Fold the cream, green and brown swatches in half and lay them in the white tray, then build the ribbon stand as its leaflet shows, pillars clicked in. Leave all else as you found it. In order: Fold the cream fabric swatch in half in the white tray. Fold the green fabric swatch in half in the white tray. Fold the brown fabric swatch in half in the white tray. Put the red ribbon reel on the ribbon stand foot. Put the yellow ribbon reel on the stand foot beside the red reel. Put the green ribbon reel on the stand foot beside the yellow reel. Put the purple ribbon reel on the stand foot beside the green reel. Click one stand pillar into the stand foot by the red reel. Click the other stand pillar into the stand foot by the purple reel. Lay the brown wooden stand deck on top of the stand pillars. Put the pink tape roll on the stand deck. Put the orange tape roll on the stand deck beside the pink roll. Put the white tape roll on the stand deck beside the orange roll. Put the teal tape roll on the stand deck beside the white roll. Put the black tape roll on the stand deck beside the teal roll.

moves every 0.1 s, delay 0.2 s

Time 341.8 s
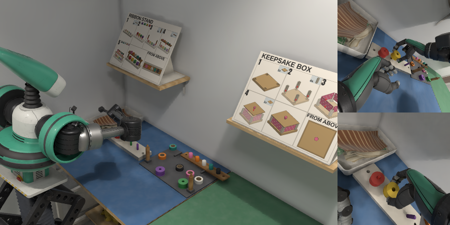C527 R441767701499600500549500587041t514518624i524574625m506574625r490543556l478542551e460700600 L409762685571524433439473425022t515472624i521434626m504434625r487434622l473432609e307756633

R499509500
R499506500
R500503500
Rt502513498i499493499
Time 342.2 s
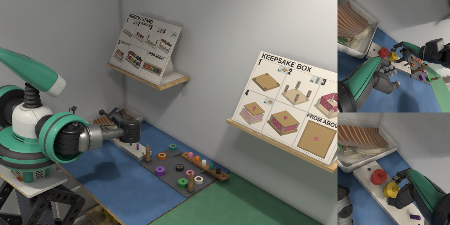C527 R441771701499600500549500587041t514518624i524574625m506574625r490543556l478542551e460703601 L409762685571524433439473425022t515472624i521434626m504434625r487434622l473432609e307756633

hold
hold
R500500500t500506499i499496499m500497499
Rt499500500i501500500m500500501
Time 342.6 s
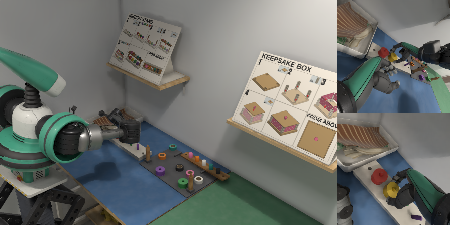C527 R441772701499600500549500587041t515518624i524574625m506574625r490543556l478542551e460703601 L409762685571524433439473425022t515472624i521434626m504434625r487434622l473432609e307756633

Rt499499500i500501500m500501500
Rt499499500i500502500m500502500
Rt500498500i500503500m500503500
Rt500498500i500503500m500503500
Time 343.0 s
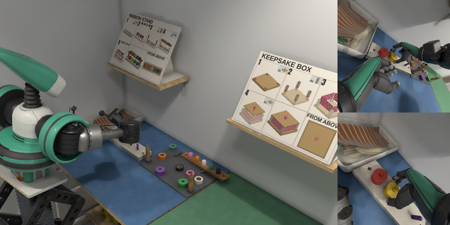C527 R441772701499600500549500587045t514515624i524576625m506575625r490543556l478542551e460703601 L409762685571524433439473425022t515472624i521434626m504434625r487434622l473432609e307756633

Rt500494500i500507500m500507500r500498503l500499503
Rt500495500r500499503
Rm500505500r500498506l501498506
Rt501499500r500500504l501499503
Rl500500503
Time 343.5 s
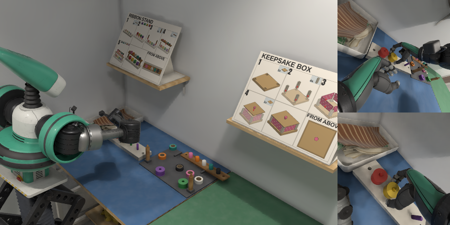C527 R441772701499600500549500587057t514510624i524582625m506582625r490542559l478541553e460703601 L409762685571524433439473425022t515472624i521434626m504434625r487434622l473432609e307756633

Rr500500502l500500502
Rr500500502
Rr500500502
Rr500500502l501500501
hold
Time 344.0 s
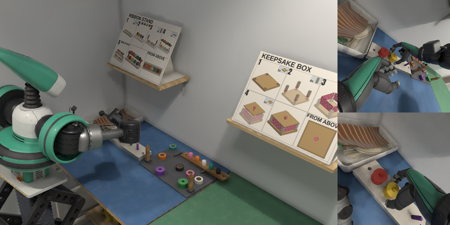C527 R441772701499600500549500587058t515510624i524583625m506583625r490541564l478540558e460703601 L409762685571524433439473425022t515472624i521434626m504434625r487434622l473432609e307756633

Rr500499501
Rr500499501l500499501
hold
R500498500t500498500i500502500m500502500
R500490500
R501479498i500502500e505487499
R506470492499502499500e511481493
R513466484499503499500e516480487
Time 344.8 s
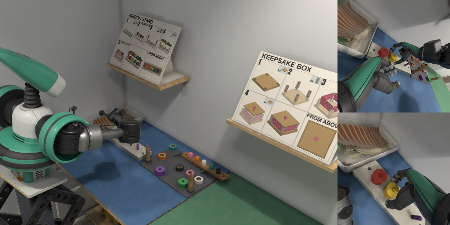C527 R441770701499600500549500587061t515508624i524584625m506585625r490540566l478539560e460701600 L409762685571524433439473425022t515472624i521434626m504434625r487434622l473432609e307756633

R522470474498504498500
R529474467498505498500
R532479463497506498500
R532480463497507498500e519486469
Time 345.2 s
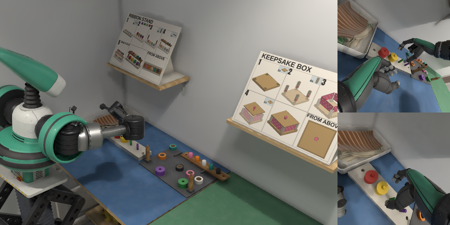C527 R447758693502600499553500585062t515508624i524585625m506585625r490540566l478539560e468694592 L409762685571524433439473425022t515472624i521434626m504434625r487434622l473432609e307756633

R532482462497506497500e517486467
R533485461497506497500e515488466
R534490460496505497500e513491465
R534495460496505497500e511494464
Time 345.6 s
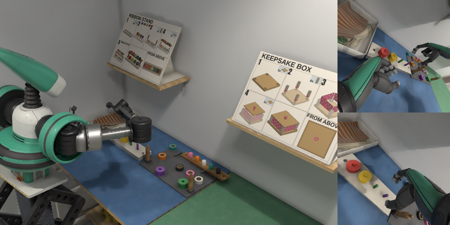C527 R460750678505600496560500580062t515508624i524585625m506585625r490540566l478539560e475689578 L409762685571524433439473425022t515472624i521434626m504434625r487434622l473432609e307755633

R534497460496504496500e509495463
R533497459496504496500e507495463
R533499459496505496500e505496463
R533500460497505496500e503497462
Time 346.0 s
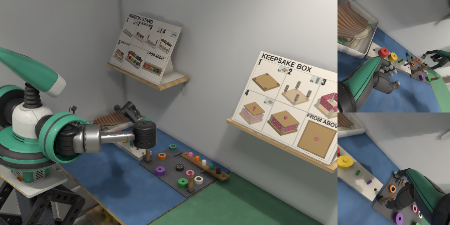C527 R474747661509599491565501576062t515508624i524585625m506585625r490540566l478539560e479686563 L409762685571524433439473425022t515472624i521434626m504434625r487434622l473432609e307756633

R534503461497504496500
R534508461496503496500
R534511462496503496500
R534511462496503496500
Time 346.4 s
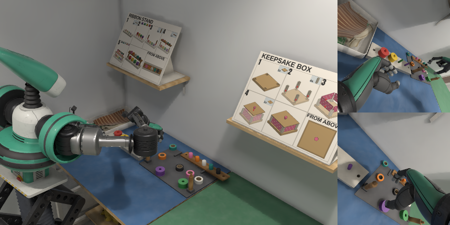C527 R488748644513598486570501571062t515508624i524585625m506585625r490540566l478539560e480686548 L409762685571524433439473425022t515472624i521434626m504434625r487434622l473432609e307756633

R534510462496503496500
R533511462497502496500
R532516463497502496500
R531522464497501497500e493501476
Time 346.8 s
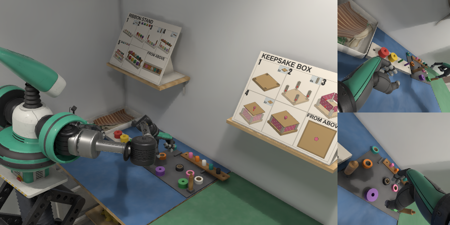C527 R502753629517596480573501568062t515508624i524585625m506585625r490540566l478539560e478687535 L409762685571524433439473425022t515472624i521434626m504434625r487434622l473432609e307756633

R530526465497500497500e494500482
R529526468498500497500
R523522473
R517516480499500499500
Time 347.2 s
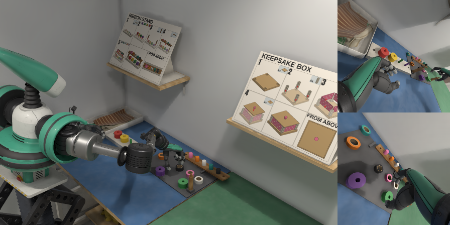C527 R514762614521595476574500568062t515508624i524585625m506585625r490540566l478539560e475688527 L409762685571524433439473425022t515472624i521434626m504434625r487434622l473432609e307756633

R509508489
hold
hold
hold
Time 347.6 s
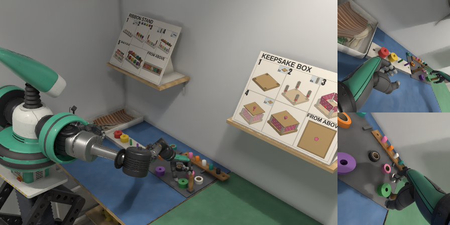C527 R520767607522594475574500568062t515508624i524585625m506585625r490540566l478539560e474689524 L409762685571524433439473425022t515472624i521434626m504434625r487434622l473432609e307756633

R499500500
hold
R500503500
R500506500
R501511501
R501514501
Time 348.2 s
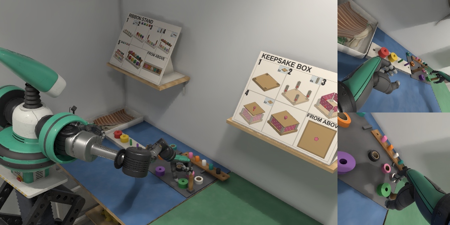C527 R520768607523594475574500568062t515508624i524585625m506585625r490540566l478539560e474689525 L409762685571524433439473425022t515472624i521434626m504434625r487434622l473432609e307756633

R501515501
R500514500
R500512500
R501509500
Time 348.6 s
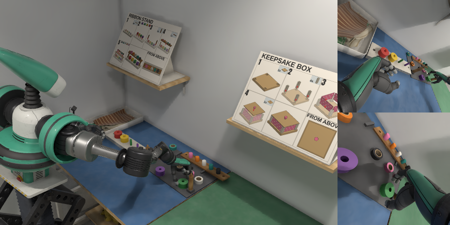C527 R521774607523594475574500568062t515508624i524585625m506585625r490540566l478539560e475690527 L409762685571524433439473425022t515472624i521434626m504434625r487434622l473432609e307756633

hold
R500501500
hold
hold
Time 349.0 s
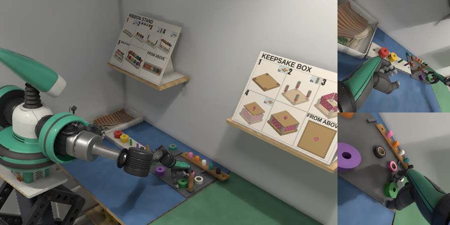C527 R521777607523594475574500568062t515508624i524585625m506585625r490540566l478539560e475691528 L409762685571524433439473425022t515472624i521434626m504434625r487434622l473432609e307756633

Rt500505500i500495500m500495500
hold
Rt500505500i500495500m500495500
Rt500504500i500495500m500495500
Rt500504500i500495500m500495500
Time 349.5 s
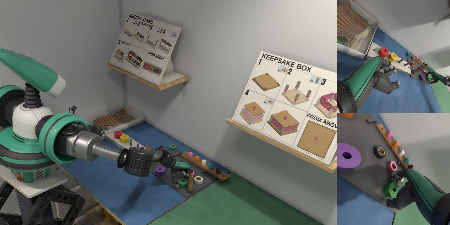C527 R521777607523594475574500568053t515512624i524580625m506581625r490540566l478539560e475691528 L409762685571524433439473425022t515472624i521434626m504434625r487434622l473432609e307756633

Rt500504500i500495500m500495500
Rt500504500i500495500m500495500
Rt500504500i500495500m500495500
Rt500501500i500499500m500499500
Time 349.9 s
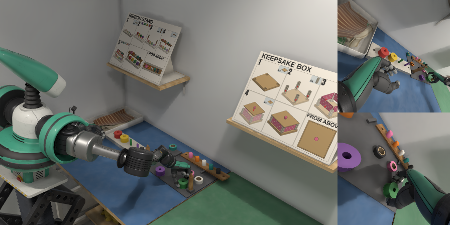C527 R521777607523594475574500568044t515516624i524575625m506575625r490540566l478539560e475691528 L409762685571524433439473425022t515472624i521434626m504434625r487434622l473432609e307756633

Rt500508499i499498499m500498499r500500499l501500499
Rt501515498i499495499m500495498r500500497l501500497
Rt501519496i499492498m500492497
Rt501517497r500500497
Rt501517497i499490499m500490498r500500497l501501497
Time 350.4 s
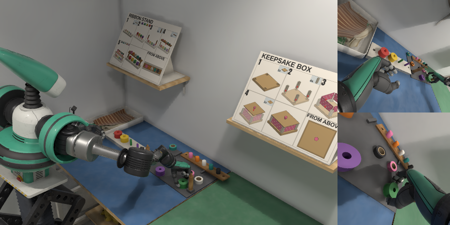C527 R521777607523594475574500568041t515518624i524574625m506574625r490540564l479539557e475691528 L409762685571524433439473425022t515472624i521434626m504434625r487434622l473432609e307756633

hold
Rr500500497
Ri499490498r500501497l500500498
R500498500
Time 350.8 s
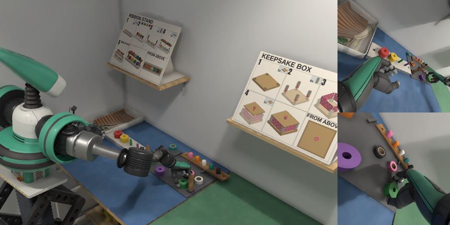C527 R521777607523594475574500568041t515518624i524574626m506573626r490540561l479540554e475691528 L409762685571524433439473425022t515472624i521434626m504434625r487434622l473432609e307756633

R499490501
R498479503t501518496i499491498r500501498l500501498
R494467508
R489461513
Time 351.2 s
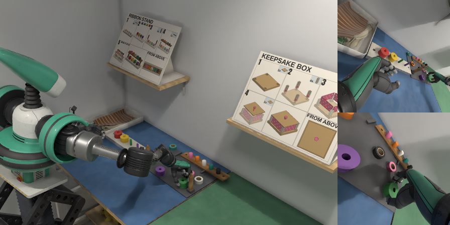C527 R521773608523594475574500568041t515517624i524573625m506573626r490541558l479540553e475690527 L409762685571524433439473425022t515472624i521434626m504434625r487434622l473432609e307756633

R482463523500499500500m500492497r499501499l500501499
R476469531500498500500
R472472535e508493523
R472473535499498500500
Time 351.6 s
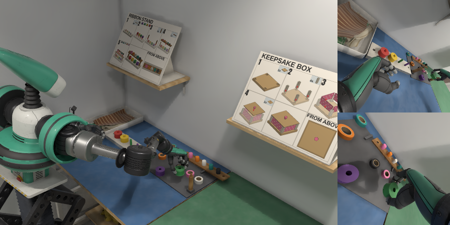C527 R514759616523594476573500569041t515518624i524573625m506573625r490542556l478541551e476688529 L409762685571524433439473425022t515472624i521434626m504434625r487434622l473432609e307756633

R471478536499498500500
R468484538500497500500
R467488539500497500500
R466491539500497501500e504497539
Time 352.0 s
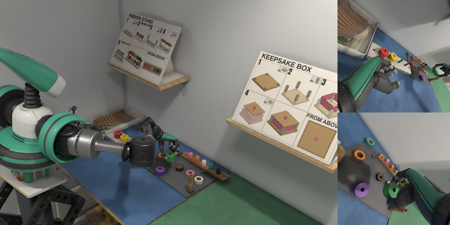C527 R502750631524594476571500571041t515518624i524573625m506573625r489542556l478541551e479686541 L409762685571524433439473425022t515472624i521434626m504434625r487434622l473432609e307756633

R466492539500497501500e502496541
R466492539500496500500e500496541
R466495539500496500500e497499542
R466497539500496500500e494500544
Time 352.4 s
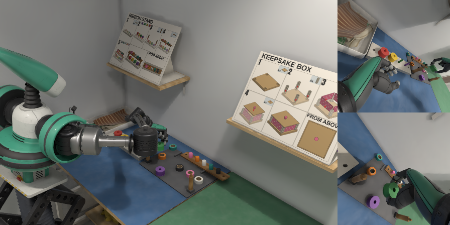C527 R489746647525594477567500574041t515518624i524573625m506573625r489542556l478541551e480685557 L409762685571524433439473425022t515472624i521434626m504434625r487434622l473432609e307756633

R465499539501496500500e492501542
R465502538500495500500e489503543
R465506538500495500500e487505541
R466510537500494501500e485507538
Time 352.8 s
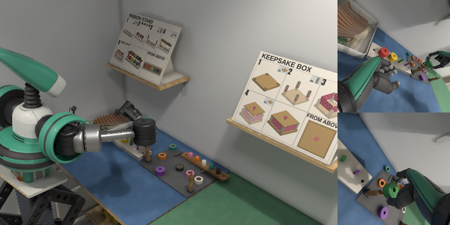C527 R475746663526594479563500578041t515518624i524573625m506573625r489542556l478541551e477685574 L409762685571524433439473425022t515472624i521434626m504434625r487434622l473432609e307756633

R466516536501494501500e483510537
R468518535501494500500e480511536
R468523534501494500500e478513535
R469522533501495500500
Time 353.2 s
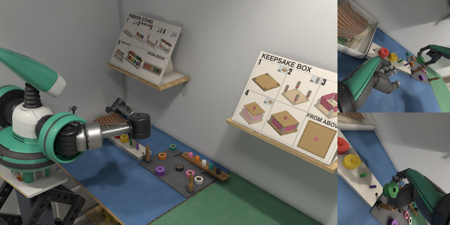C527 R461752678527594480557501582041t515518624i524573625m506573625r489542556l478541551e470689590 L409762685571524433439473425022t515472624i521434626m504434625r487434622l473432609e307756633

R475522525
R484518517
R493511508501499500500
hold
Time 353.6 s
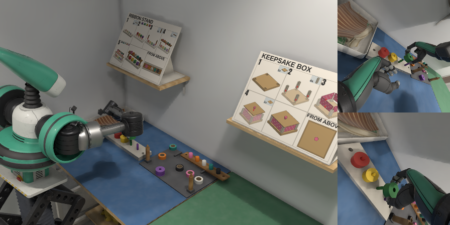C527 R451760689528594482553501585041t515518624i524573625m506573625r489542556l478541551e461694601 L409762685571524433439473425022t515472624i521434626m504434625r487434622l473432609e307756633

hold
R500500499
hold
hold
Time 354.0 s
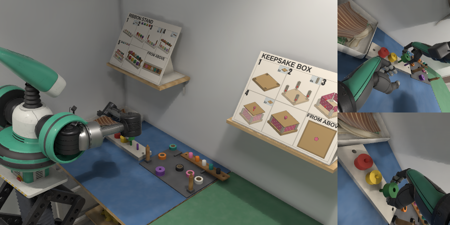C527 R451761690528594483552500585041t515518624i524573625m506573625r489542556l478541551e461695602 L409762685571524433439473425022t515472624i521434626m504434625r487434622l473432609e307756633

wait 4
R501501500
R501503500
R501504500
R500504500
